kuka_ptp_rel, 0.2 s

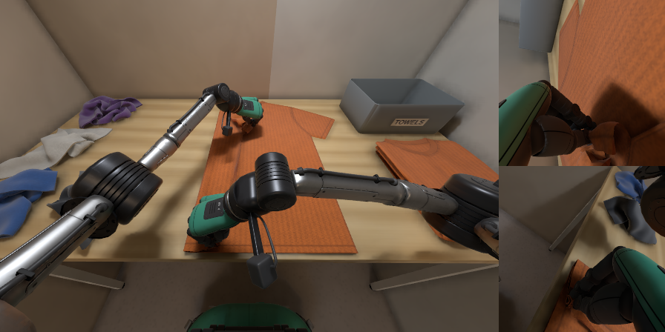R joints 76 33 -77 130 69 -64 3, 311 75 27, 0 2 -100, 1 100 2, 0, tips 13 45 124, 21 52 126, 2 51 127, -13 49 122, -28 51 110. L joints 78 3 -42 43 63 -51 -78, 765 -12 27, 58 1 -82, -9 99 -5, 0, tips 15 -42 126, 26 -52 126, 4 -51 127, -13 -49 122, -28 -51 110. Torso joints 163. Base. Head 0 34. Camera 187 0 402, 67 0 -74, 0 -100 0

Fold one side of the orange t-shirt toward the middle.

R: GRIP(29.9)
R: SET_thumb({thumb_x -3.4, thumb_y -48.8, thumb_z 12.9})
R: SET_index({index_x 1.5, index_y 32.8, index_z 5.1})
R: SET_middle({middle_x -1.5, middle_y 24.9, middle_z 3.8})
R: SET_ring({ring_x 0.7, ring_y 17.5, ring_z -0.6})
R: SET_little({little_x 1.6, little_y 21.0, little_z -0.8})
L: PTP_REL {A1 -0.02, A2 0.03, A3 -0.01, A4 0.07, A5 -0.02, A6 -0.01, A7 0.04}
L: GRIP(33.7)
L: SET_thumb({thumb_x -0.5, thumb_y 34.0, thumb_z 2.9})
L: SET_index({index_x 0.4, index_y -28.5, index_z 2.3})
L: SET_middle({middle_x 0.1, middle_y -22.9, middle_z 1.4})
L: SET_ring({ring_x -0.2, ring_y -16.2, ring_z -0.8})
L: SET_little({little_x 2.4, little_y -18.2, little_z -0.8})
